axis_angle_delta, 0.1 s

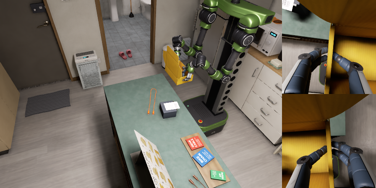R 475 -115 992, 34 -1 -94, 0 -100 1, 4, tips 0 -9 145, 12 13 146, -12 12 147. L 476 115 991, 34 -1 -94, -2 -100 0, 4, tips 0 12 145, 12 -9 147, -12 -9 146. Base. Camera 1299 1189 2064, -26 -67 -69, -93 38 -2

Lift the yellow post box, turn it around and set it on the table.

right position: 0.0 0.0 0.0; rotation: 0.90 -0.11 -0.42 0.2; gripper: 0.0; thumb: 0.0 1.3 -0.6; index: 0.0 -0.9 -0.3; middle: 0.0 -1.5 -0.7
left position: 0.0 -0.1 0.0; rotation: 0.85 0.05 -0.52 0.1; gripper: 0.0; thumb: 0.0 -1.2 -0.5; index: 0.0 1.2 -0.5; middle: 0.0 1.0 -0.4
base: 0.0 2.0 -1.3
